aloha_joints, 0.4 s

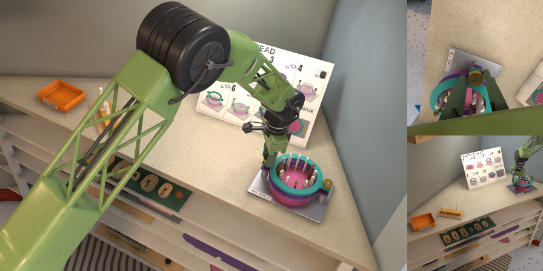R joints 6 46 90 0 44 35, 938 -92 84, 0 0 -100, 66 75 0, 34. Torso joints 618. Camera 143 -464 1004, 56 45 -70, 66 -75 5
[0.105, 0.803, 1.570, 0.004, 0.765, 0.610, 0.33, 0.618]

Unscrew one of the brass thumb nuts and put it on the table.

[0.103, 0.803, 1.570, -0.002, 0.766, 1.267, 0.33, 0.618]
